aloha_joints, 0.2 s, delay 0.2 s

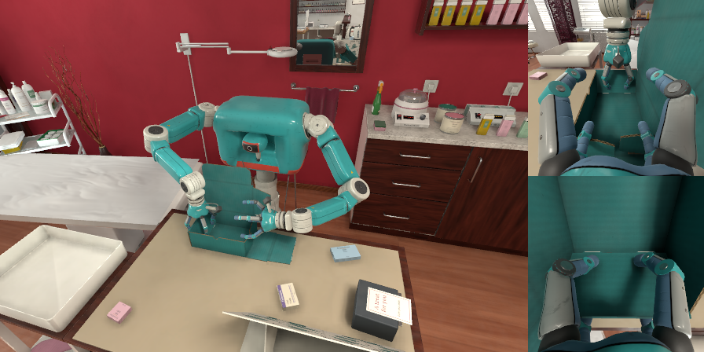R joints 89 35 -89 83 -85 75 -73, 497 -100 50, 0 0 -100, 74 -67 0, 66, tips 0 -40 123, 41 0 123, 0 40 123, -39 0 124. L joints 39 42 -35 91 -54 52 -116, 491 89 132, 6 -98 -17, -70 -17 70, 106, tips 0 60 123, 59 0 124, 0 -60 123, -60 0 123. Torso joints 398. Base. Camera 1163 422 817, -78 -29 -56, -32 95 -4
[0.687, 0.738, -0.611, 1.586, -0.946, 0.908, -2.032, 0.84, 0.000, 0.060, 0.123, 0.059, 0.000, 0.124, 0.000, -0.060, 0.123, -0.060, 0.000, 0.123, 1.562, 0.604, -1.547, 1.451, -1.491, 1.306, -1.270, 0.52, 0.000, -0.040, 0.123, 0.041, 0.000, 0.123, 0.000, 0.040, 0.123, -0.039, 0.000, 0.124, 0.398, 0.000, 0.000, 0.000]

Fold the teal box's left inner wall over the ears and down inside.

[0.675, 0.726, -0.615, 1.563, -0.943, 0.920, -2.048, 0.94, 0.000, 0.060, 0.123, 0.059, 0.000, 0.123, 0.000, -0.073, 0.119, -0.069, 0.000, 0.121, 1.545, 0.613, -1.555, 1.450, -1.501, 1.294, -1.281, 0.52, 0.000, -0.040, 0.124, 0.039, 0.000, 0.123, 0.000, 0.039, 0.123, -0.039, 0.000, 0.124, 0.397, 0.000, 0.000, 0.001]
